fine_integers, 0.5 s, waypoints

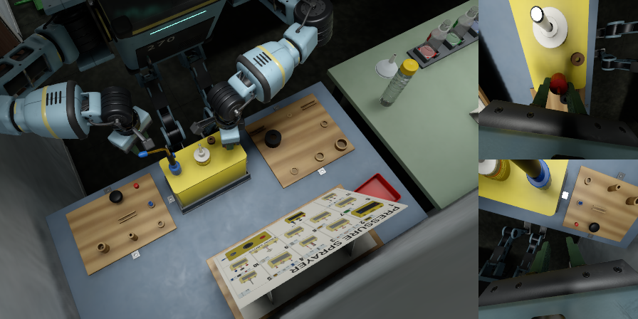R 375 -244 241, 0 1 -100, 48 -88 -1, 32. L 472 -15 218, 0 0 -100, -94 34 0, 31. Base. Camera 895 -216 1141, -35 20 -92, 49 87 0
37491,-24354,24116,-30305,-7791,26,3185,47210,-1497,21761,18041,-25712,-30,3073,0,0,0

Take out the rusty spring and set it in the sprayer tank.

37536,-24483,24069,-30293,-7786,31,3185,47234,-1967,21650,29429,-10996,-101,2288,4,-6,-1
